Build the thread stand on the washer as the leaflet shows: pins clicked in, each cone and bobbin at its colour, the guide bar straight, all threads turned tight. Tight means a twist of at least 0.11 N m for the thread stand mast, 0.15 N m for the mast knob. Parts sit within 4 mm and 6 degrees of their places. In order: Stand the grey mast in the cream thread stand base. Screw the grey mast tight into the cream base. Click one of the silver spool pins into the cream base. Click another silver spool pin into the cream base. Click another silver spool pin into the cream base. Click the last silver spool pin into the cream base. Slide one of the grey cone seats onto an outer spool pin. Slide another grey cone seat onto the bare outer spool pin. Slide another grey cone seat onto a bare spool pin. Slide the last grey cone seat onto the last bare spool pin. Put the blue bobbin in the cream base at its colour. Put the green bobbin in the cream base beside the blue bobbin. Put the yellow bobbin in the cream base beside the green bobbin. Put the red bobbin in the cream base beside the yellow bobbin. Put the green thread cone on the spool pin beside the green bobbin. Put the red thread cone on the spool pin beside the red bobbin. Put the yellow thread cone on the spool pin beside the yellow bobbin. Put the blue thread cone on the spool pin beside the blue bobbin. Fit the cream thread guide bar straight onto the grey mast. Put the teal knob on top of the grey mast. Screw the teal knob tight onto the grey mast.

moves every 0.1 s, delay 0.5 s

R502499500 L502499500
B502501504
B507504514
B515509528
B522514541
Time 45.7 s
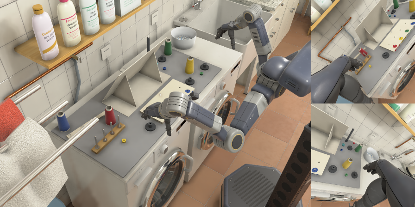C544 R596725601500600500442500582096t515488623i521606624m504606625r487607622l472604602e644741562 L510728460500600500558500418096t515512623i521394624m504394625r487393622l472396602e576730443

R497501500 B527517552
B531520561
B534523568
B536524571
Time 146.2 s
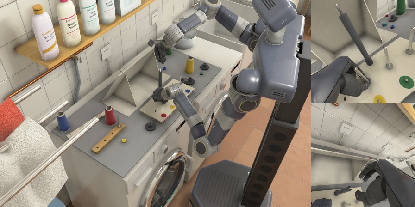C544 R512736580501600500462501592032t515524625i524570626m506571626r490540566l479539560e573683614 L516794562512597520570506429000t516462624i517444625m507455563r490457556l478458551e563774468

L501498500i500497500
L501490500t500503500i500498500m500501505r500502503l501502504
L501479500i500498500m500501504r500501503l500501503
L502467499m500501508r500502506l501502505e479490501
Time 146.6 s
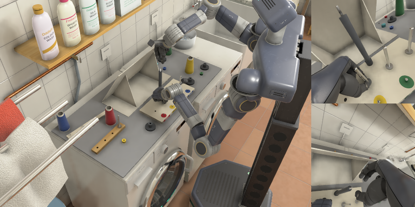C544 R512736580501600500462501592032t515524625i524570626m506571626r490540566l479539560e573683614 L516794562511597521569507428000t516464624i516443625m507455563r490457556l478458551e563774468

L501460499i499499500l500500503e474487502
L500466499m499499504r500500504l500500503e477488504
L499476498m499500502r500500502l500500502e483490503
L492483493500498500500m500500502r500500502
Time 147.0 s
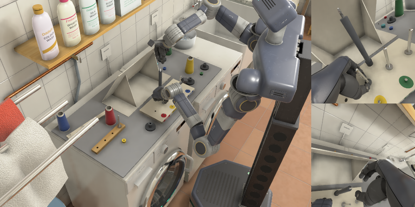C544 R512736580501600500462501592032t515524625i524570626m506571626r490540566l479539560e573683614 L516792562512597520568507427005t515468624i516439625m507456564r490458557l478459552e562773468

L482488487500495500500m500500502l501500501
L471490479500493500500r500500502l501500501
L463491472499491500500
L459492469499490500500l500501501
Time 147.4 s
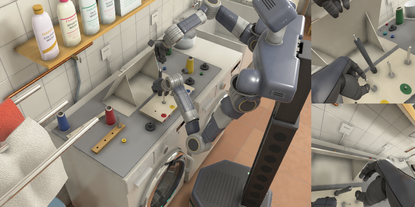C544 R512736580501600500462501592032t515524625i524570626m506571626r490540566l479539560e573683614 L516777562511597520568507427007t516469624i515438625m507457572r490459563l478460557e553769469

L459493469499490500500
L459494469499489500500e490490490
L459496470500488500500e491490490
L460500469500488500500e493492492
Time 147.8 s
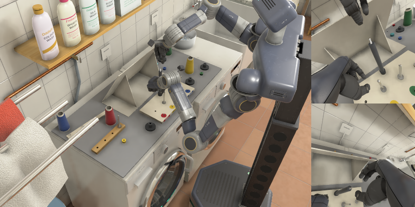C544 R512736580501600500462501592032t515524625i524570626m506571626r490540566l479539560e573683614 L508771556510597521573507432007t516469624i515437625m506457574r490459565l479460558e549766468

L461503469499488500500
L461505469500487500500
L463507470500487501500
L471506475499489501500
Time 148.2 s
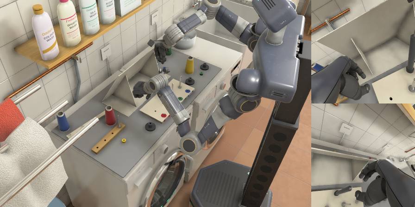C544 R512736579501600500462501592032t515524625i524570626m506571626r490540566l479539560e573683614 L489768543507598521583506445007t516469624i515437625m506457574r490459566l479461559e545763464

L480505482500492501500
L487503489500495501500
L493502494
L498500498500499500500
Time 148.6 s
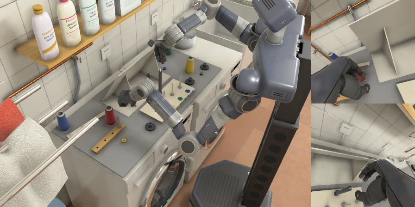C544 R512736579501600500462501592032t515524625i524570626m506571626r490540566l479539560e573683614 L471770529504597522592505461007t516469624i515437625m506457574r490459566l479461559e543760461

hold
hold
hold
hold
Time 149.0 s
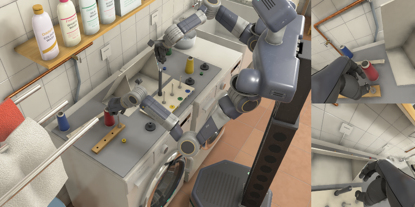C544 R512736579501600500462501592032t515524625i524570626m506571626r490540566l479539560e573683614 L460772520501597522596505473007t516469624i515437625m506457574r490459566l479461559e542759460

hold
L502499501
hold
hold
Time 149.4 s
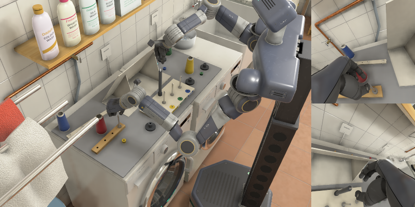C544 R512736579501600500462501592032t515524625i524570626m506571626r490540566l479539560e573683614 L459773519501597522596505474007t516469624i515437625m506457574r490459566l479461559e542758460

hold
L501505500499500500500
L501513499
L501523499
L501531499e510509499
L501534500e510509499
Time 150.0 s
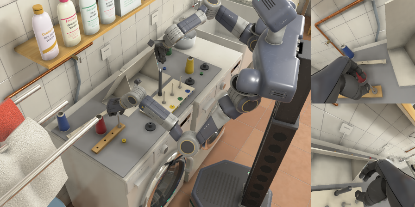C544 R512736579501600500462501592032t515524625i524570626m506571626r490540566l479539560e573683614 L459773520501597522596505474007t516469624i515437625m506457574r490459566l479461559e542758460

L501531500e509508502
L502524500e507506503
L501516500e504503502
L501508500
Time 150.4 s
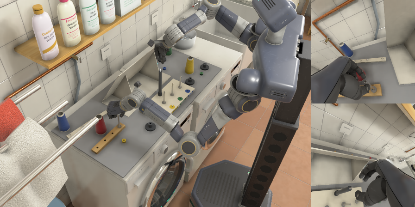C544 R512736579501600500462501592032t515524625i524570626m506571626r490540566l479539560e573683614 L459779519501598521596505474007t516469624i515437625m506457574r490459566l479461559e544760460

hold
hold
hold
hold
